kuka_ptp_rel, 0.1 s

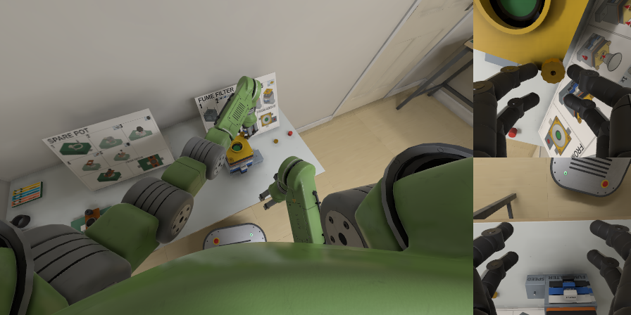R joints -3 -49 32 132 116 153 14, 233 -191 179, 0 0 -100, -26 97 0, 79, tips 18 -48 147, 18 47 146, -18 48 147, -18 -48 147. L joints -34 47 8 37 143 112 31, 570 -133 159, 0 0 -100, 84 55 0, 30, tips 18 23 147, 18 -23 147, -18 -22 147, -18 22 147. Torso joints 810. Base. Camera 95 -12 856, 44 -7 -89, -17 -99 0

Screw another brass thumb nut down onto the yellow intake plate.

R: PTP_REL {A1 0.04, A2 0.01, A3 0.04, A4 -0.04, A5 -0.01, A6 0.02, A7 -0.05}
R: GRIP(79.6)
L: PTP_REL {A1 0.01, A2 0.29, A3 -0.18, A4 -0.31, A5 0.08, A6 -0.04, A7 0.21}
L: GRIP(29.2)
